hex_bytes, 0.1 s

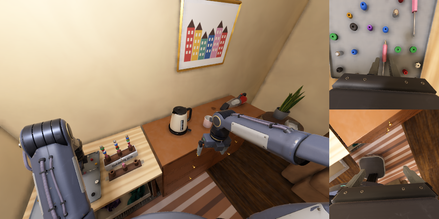R 232 504 317, 0 100 0, 100 -1 5, 110. L -518 717 325, -16 98 -9, -45 1 89, 26. Base. Camera 1567, 0 60 80, 100 0 0

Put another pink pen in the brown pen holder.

8008008008008008000008017F9807800800800C28800800800
